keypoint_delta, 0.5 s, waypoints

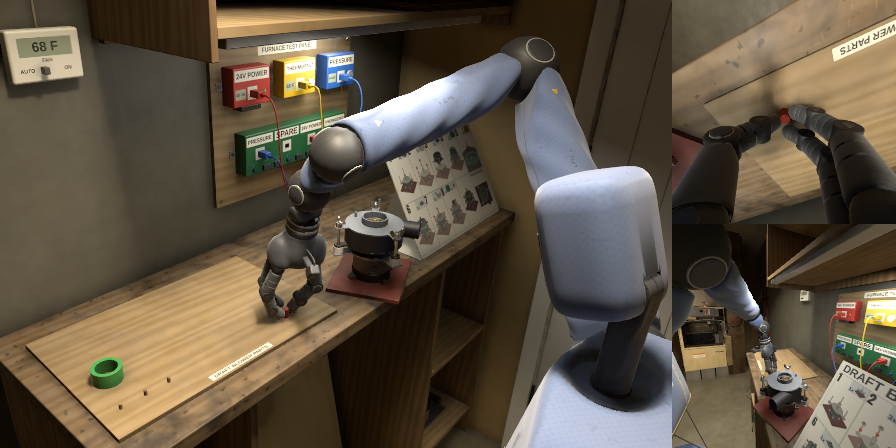R -75 619 950, -17 98 14, -92 -11 -37, 4, tips 0 -15 177, 15 15 178, -15 8 179. Base. Camera 654, 2 42 91, 100 -4 0

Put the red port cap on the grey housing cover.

R503478503496499499504500502t500506497i500495497m500499497 B500500500
